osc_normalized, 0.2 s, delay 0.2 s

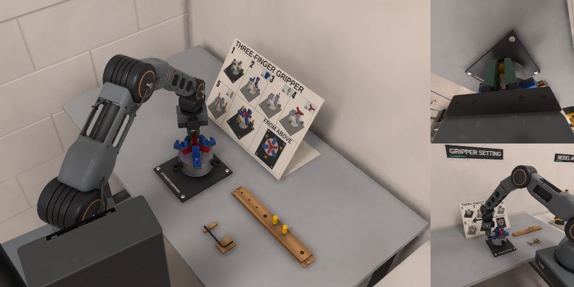R 351 -441 95, 0 -1 -100, -38 -93 1, 12. Base. Camera -637 24 1162, 61 -34 -72, -49 -87 -1

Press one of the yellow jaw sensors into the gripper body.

[0.000, 0.000, 0.000, 0.000, 0.000, 0.000, 0.44, 0.000, 0.000, 0.000]
